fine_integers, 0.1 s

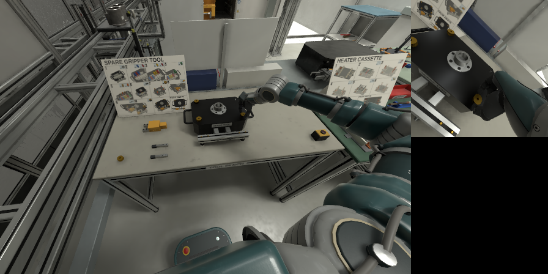R 555 -348 960, -1 3 -100, 100 -1 -1, 17, tips 14 24 124, 15 68 125, 7 45 63, -10 43 56, -22 41 51. Base. Head -17 52. Camera 125 -27 1421, 59 -18 -79, -29 -96 0
55516,-34825,95999,-22110,-21980,-228,1716,1366,2397,12376,1514,6758,12486,687,4467,6292,-968,4318,5610,-2201,4120,5139,0,0,0,-2947,9083

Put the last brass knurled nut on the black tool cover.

55504,-33982,98212,-21808,-22255,-226,2660,1466,1797,12376,1514,7458,12486,686,4399,6825,-968,4218,6111,-2195,4044,5518,0,0,0,-2944,9081
